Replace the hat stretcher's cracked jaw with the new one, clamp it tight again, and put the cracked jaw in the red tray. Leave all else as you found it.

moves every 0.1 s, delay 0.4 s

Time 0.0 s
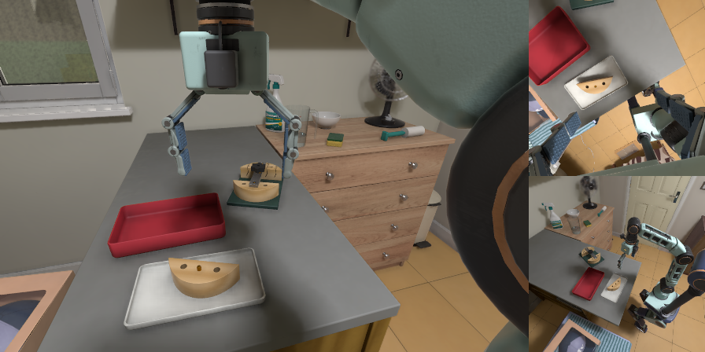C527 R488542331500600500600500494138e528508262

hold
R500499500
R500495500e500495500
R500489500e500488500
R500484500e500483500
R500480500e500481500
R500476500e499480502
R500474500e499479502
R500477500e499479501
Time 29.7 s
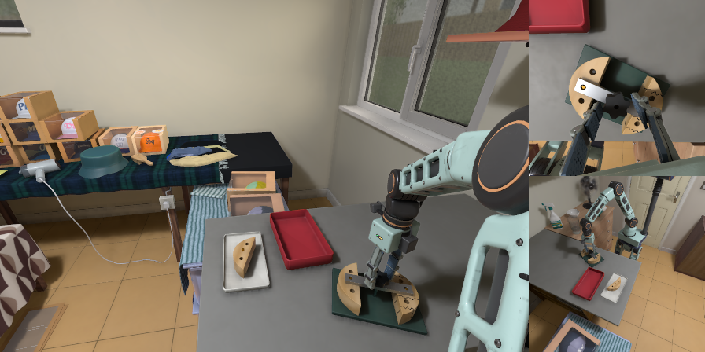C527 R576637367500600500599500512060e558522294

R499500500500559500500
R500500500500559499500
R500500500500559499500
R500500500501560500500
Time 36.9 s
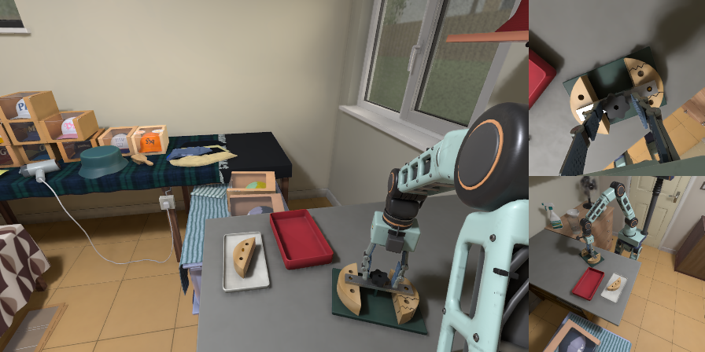C527 R576637367500600500584500445060e554521295

R500500501500506500460
R500500500500501500460
R500500500500500500490
R500500500500500500490
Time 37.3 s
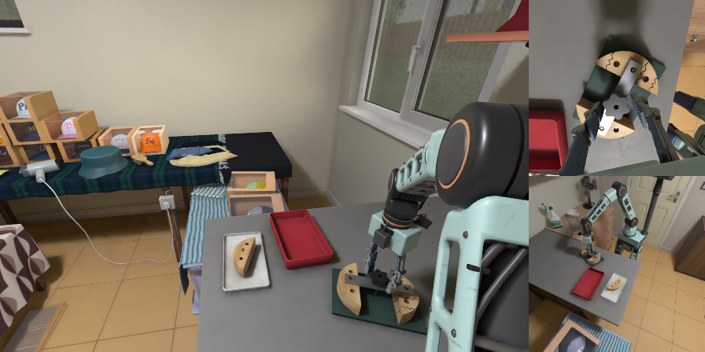C527 R577637367500600500543500410048e551521296

R500500500500496500490
R500500500500475500500
R500500500500453500500
R501499500499443500500e515500495
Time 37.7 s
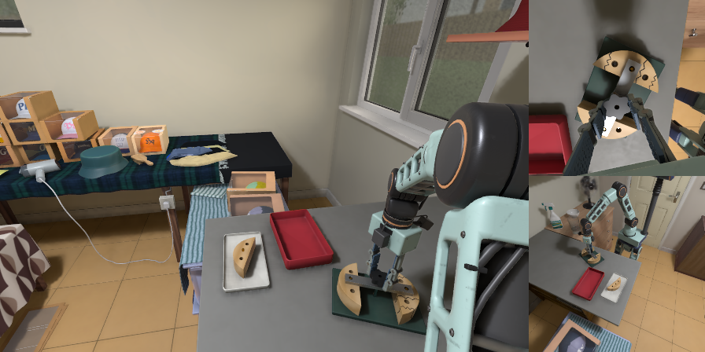C527 R576637367500600500542500409042e550521296

R501499500499442500500
R501499500499441500500
R500499500499441500500
R501499500499442500500
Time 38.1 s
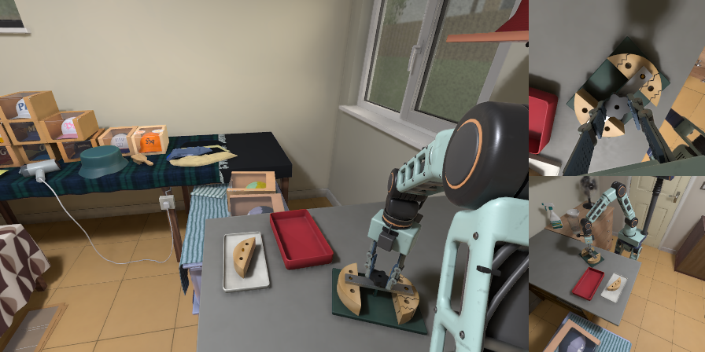C527 R576637367500600500584500446042e554521295

R500500500499442500500
R500501499500442500500
R500500499500442500500
R501500500500441500500
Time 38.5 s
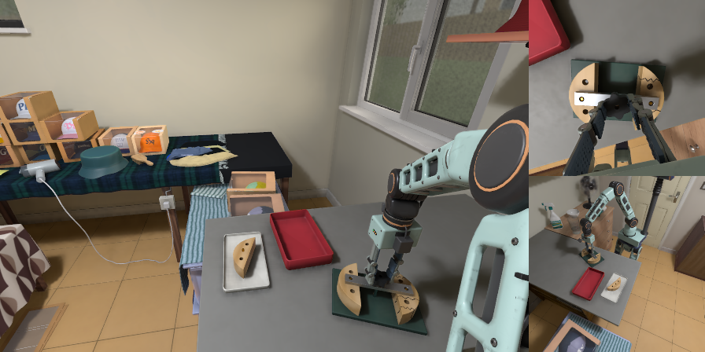C527 R576637367500600500595500530042e560522293

R501500500500442500500
R501500500500441500500e517505495
R501500500500442500500
R501500500500442500500
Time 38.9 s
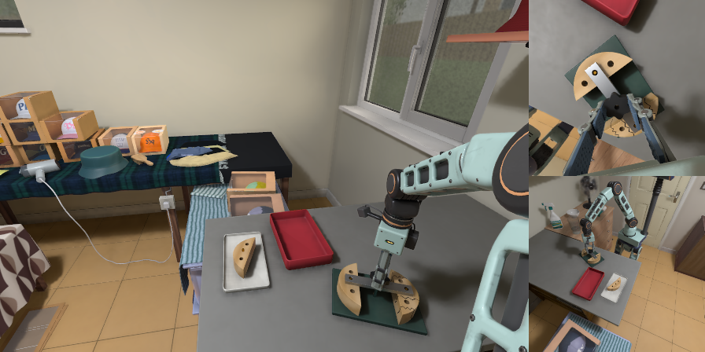C527 R576637367500600500527500596042e565523291

R500500500500442500500
R500499500500441500500
R500499500499443500500
R500498500499451500500
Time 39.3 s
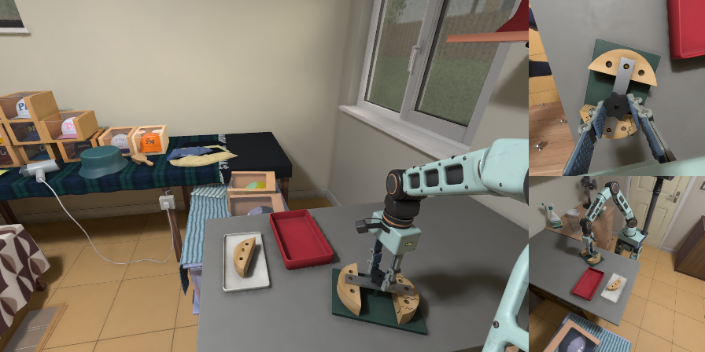C527 R576636367500600500454500589042e572525289

R500498500500464500500e514507496
R500499500500480500500
hold
hold
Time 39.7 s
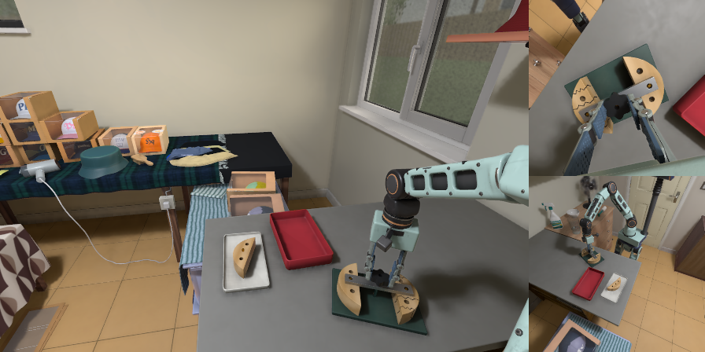C527 R576636367500600500402500520042e578528288

R499493500
R495487500501503500500
R484488499501509500500
R470493499500516500500
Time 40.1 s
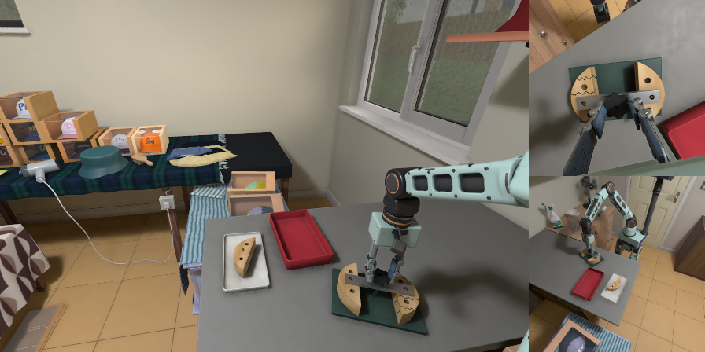C527 R576635367501600500400501509042e581529287

R453497500500525500500
R441499499500532500500
R435504498500535500500
R437509499500535500500
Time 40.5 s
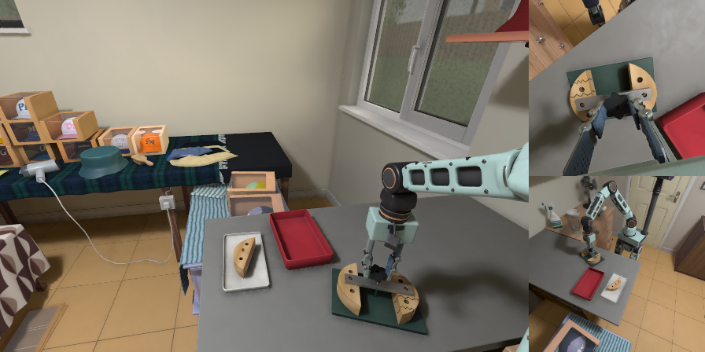C527 R567631367501600501404500526042e576526286

R447520499500530501500
R461530499500522501500
R478538499501513501500
R491539500501506500500
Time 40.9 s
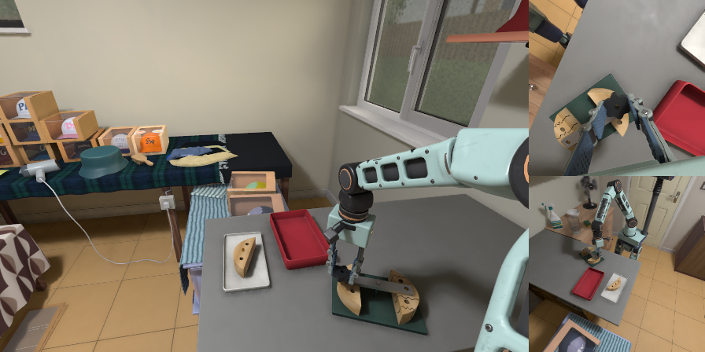C527 R543633366501600500425501566042e562522291

R498532500
R500522501
R500512500
hold
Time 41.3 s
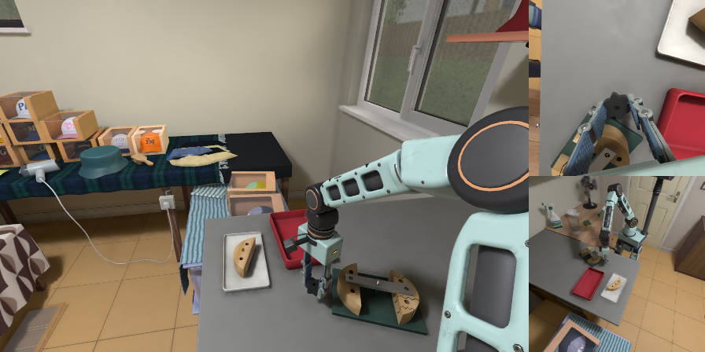C527 R532648366501600500441500581042e558526300

hold
R500501500500500500516
hold
hold
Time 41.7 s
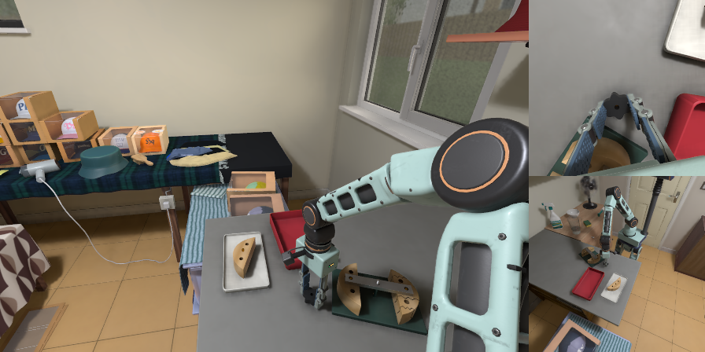C527 R531654366501600500441500581042e558528303

hold
R501496500
R501488500
R503476500500502500500
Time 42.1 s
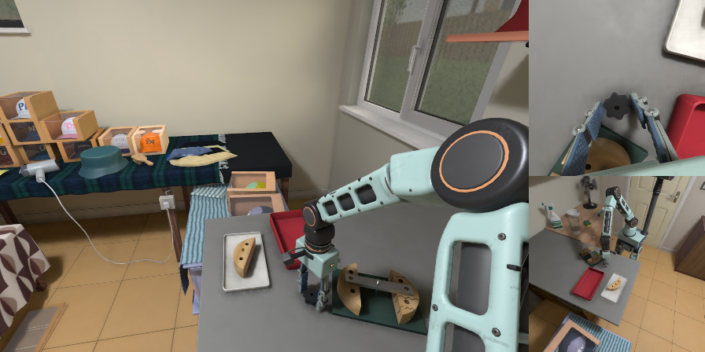C527 R531654366500600500441500581058e558528303

R506462500500504501500
R518458500500510501489
R535463500500519500500
R550475501499528500500
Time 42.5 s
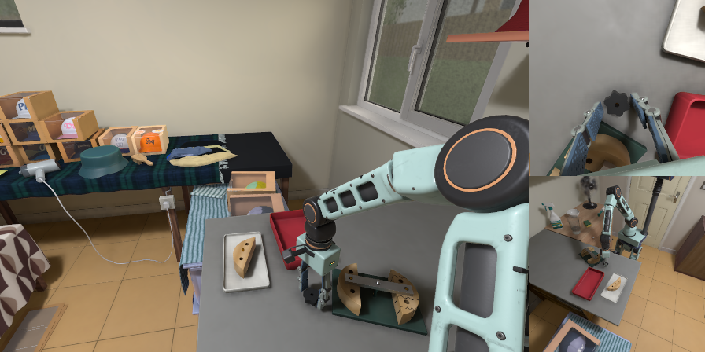C527 R532647366500600501443500582058e558526300

R561488502499534500500
R565497502500536500500
R562500501500534500500
R550500501500527500500
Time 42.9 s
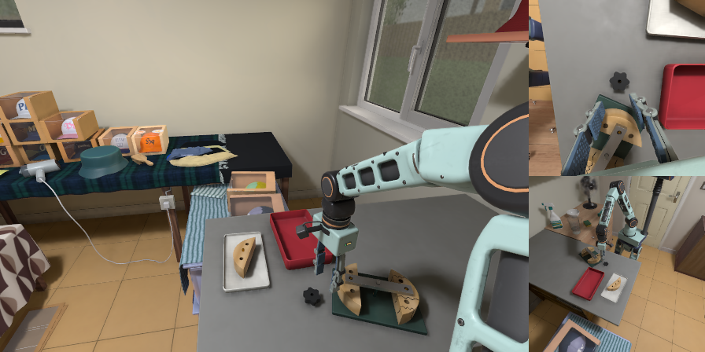C527 R546633366500600501466499594047e559520291

R535500501500519499500
R519500501500510499500
R506500500500504499500
R501500500
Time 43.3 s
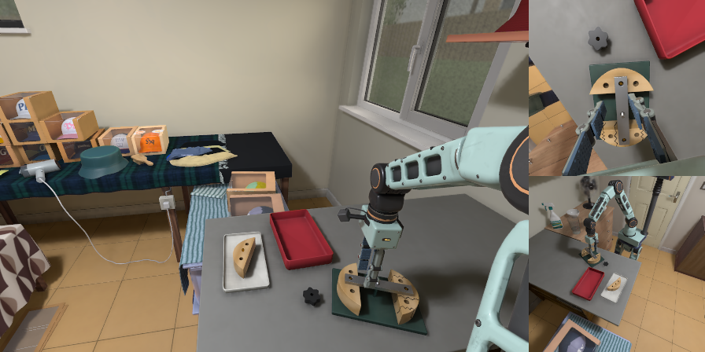C527 R571633367499600500514500599047e564522289

hold
hold
R500506500
R500512500
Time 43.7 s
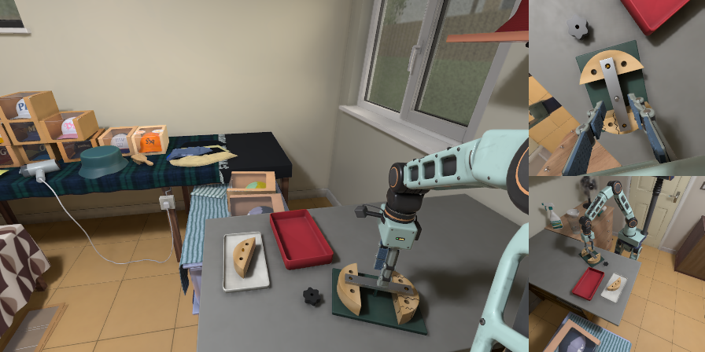C527 R576633367500600500524500597047e565522290

R500518500
R500520501
R500515500
R500506500
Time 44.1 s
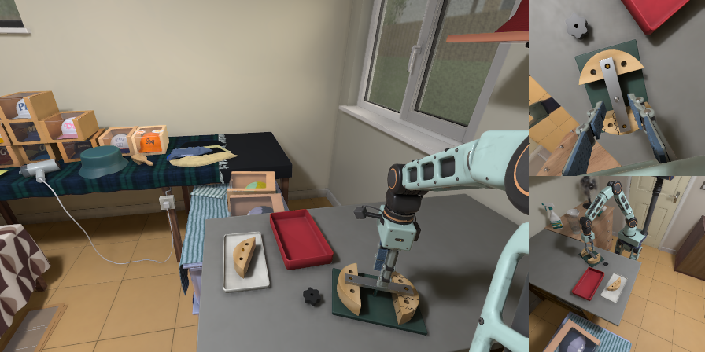C527 R576635367500600500523500597047e565523291

R500501500500501500500
hold
hold
R500500500500500500460
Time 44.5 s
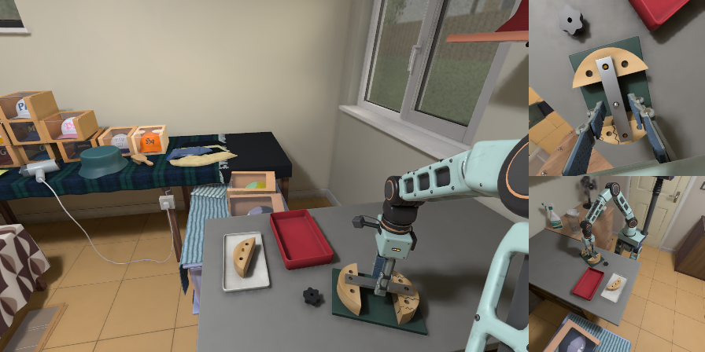C527 R576641367500600500523500597047e567525293

R500500500500500500460
R500500500500500500460
R500500500500500500460
hold
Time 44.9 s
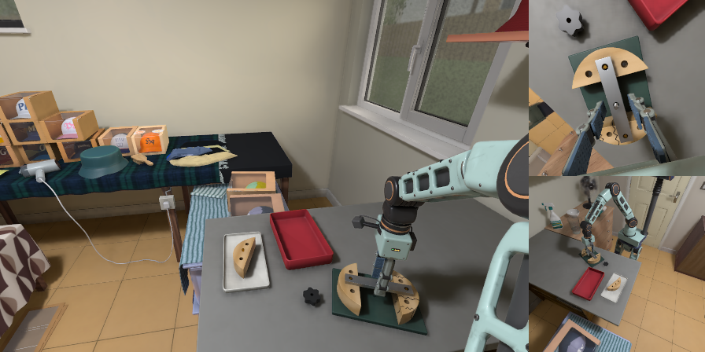C527 R576641367500600500524500597047e567525293

hold
hold
hold
hold
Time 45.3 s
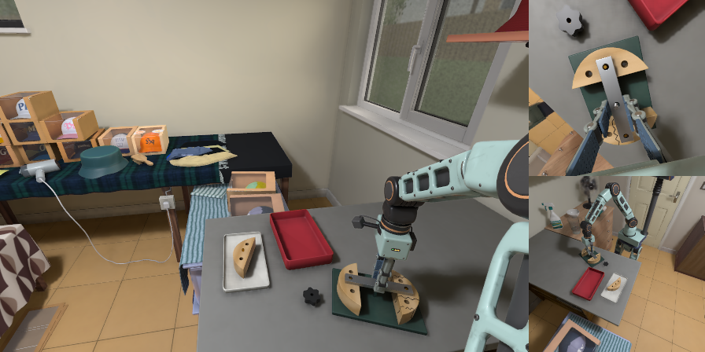C527 R576641367500600500524500597027e567525293

hold
R500492500
R500483500
R501474499500501500500
R504471499500505500500
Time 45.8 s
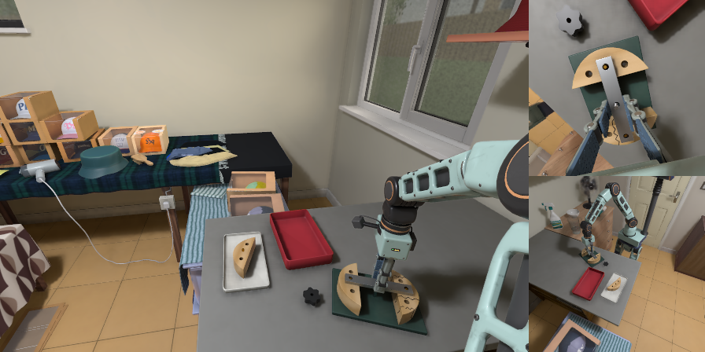C527 R576641367500600500524500597026e567525293

R512479499500514500500
R522490500500525500500e504501498
R532498499500537500500
R540500498500546500500
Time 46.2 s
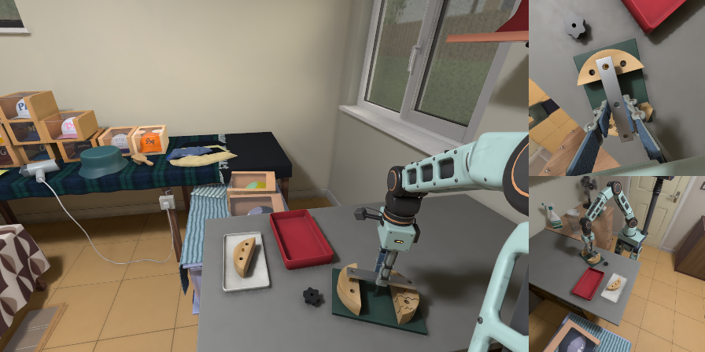C527 R578630367500600500529500596026e565522289

R542500498501549500500
R543500498501550499500
R542504498500550499500
R543509498500550500500
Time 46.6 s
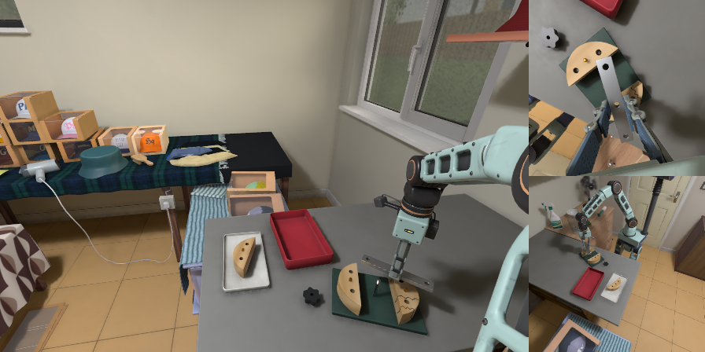C527 R590629367500600500571500570026e567523290

R541520499500548500500
R537530498500543499500
R527539499501532499500
R517542500501521499500
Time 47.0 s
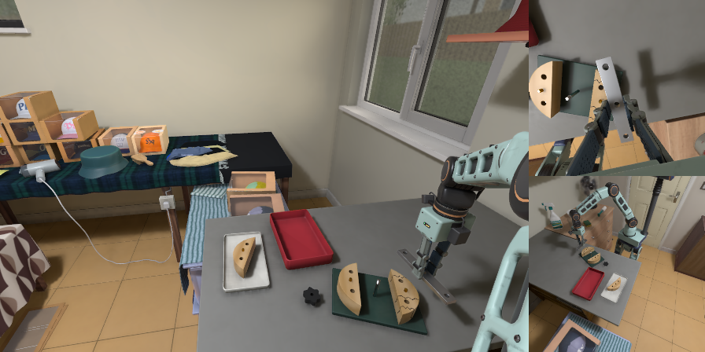C527 R609631366500600500600500502026e571527294

R508537499500510499500
R502529500
R500516500
R500507500
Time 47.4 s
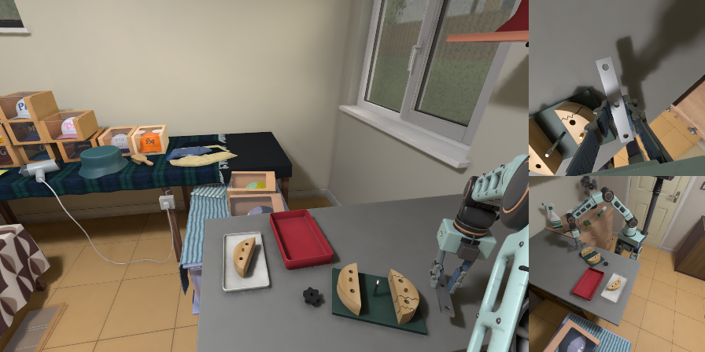C527 R621648365500600500588500452026e576536301

R500502500
hold
hold
R500500500500500500519
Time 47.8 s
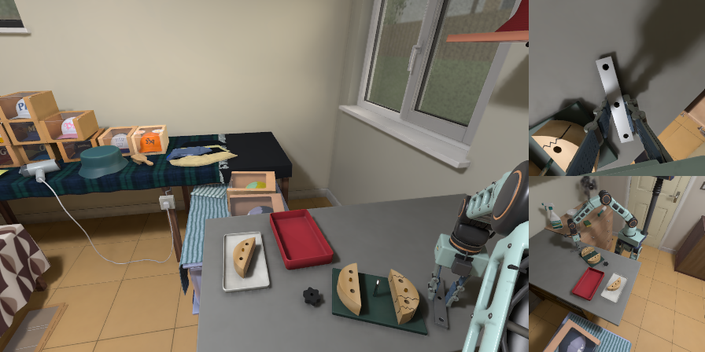C527 R622655365500600500588500452026e578539304

hold
hold
hold
hold
hold
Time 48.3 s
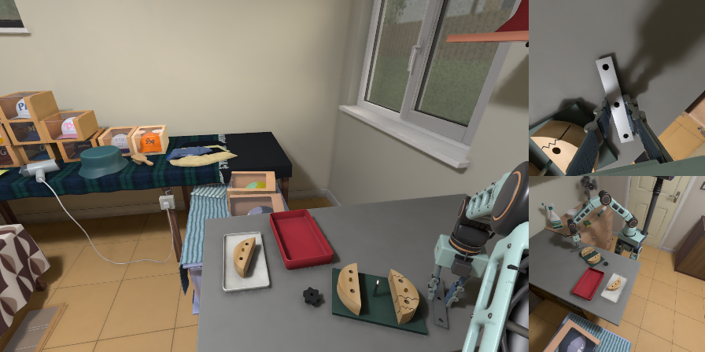C527 R622655365500600500588500452034e578539304

R500496500
R500489500
R497476500500499500525
R492462499501498500500
R480457498500495500500
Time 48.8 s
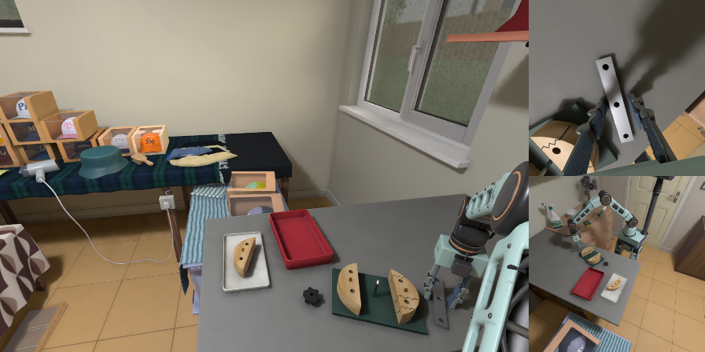C527 R621654365500600500588500452046e578539304

R465462496500491500500
R455474496500487500500
R451487495499486500500
R459496496499488501500e486487489
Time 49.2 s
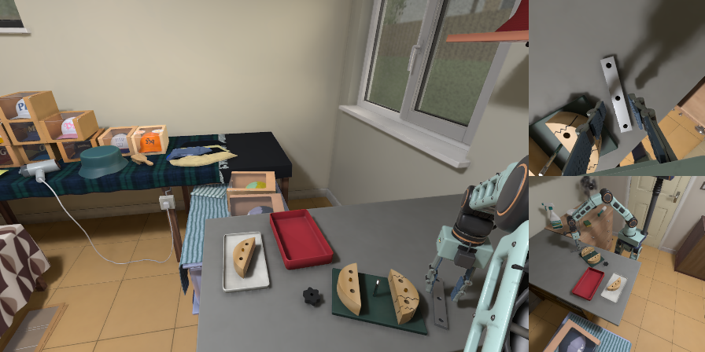C527 R617640365500600500589500455064e573532299

R473500498499492501500e493493493
R487500498
hold
hold
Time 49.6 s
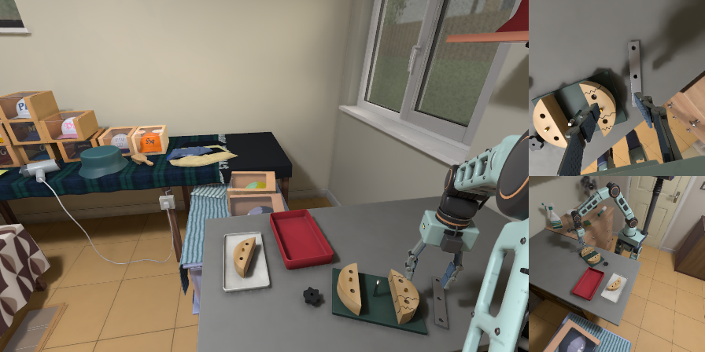C527 R600633363501600500596499471071e564523292

R501501500500500500500
hold
R500500500
R500502500
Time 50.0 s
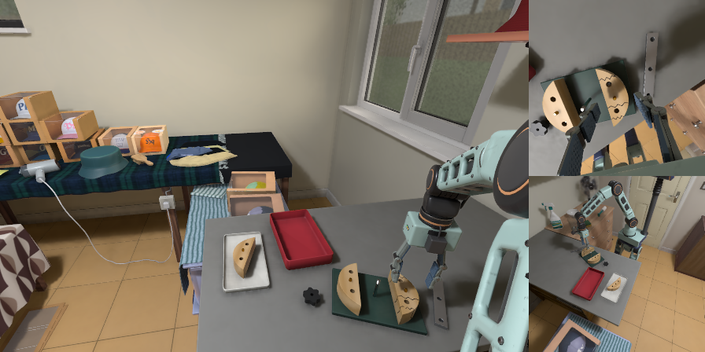C527 R595633363500600500597500476071e563522292

R500508500
R500517500
R500527500
R500530500
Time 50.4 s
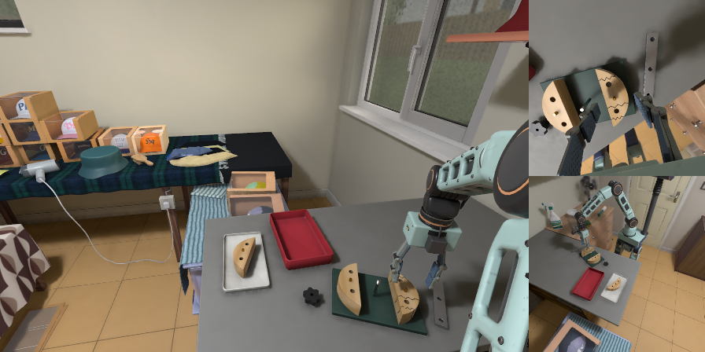C527 R595633363500600500597500476071e562522292

R500527500
R499518500
R500508500
R500502500
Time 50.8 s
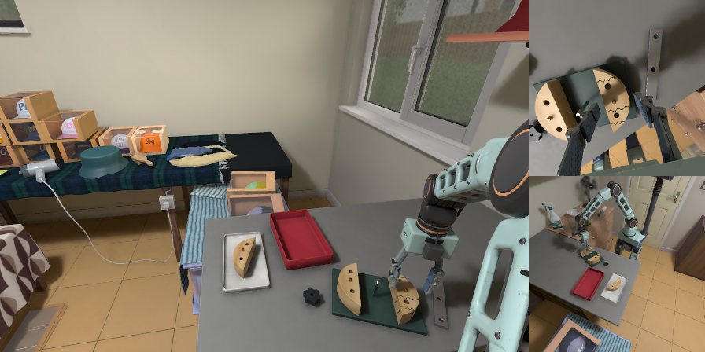C527 R595642362500600500597500476071e565525295

hold
hold
R500500500500499500460
R500500500500499500460
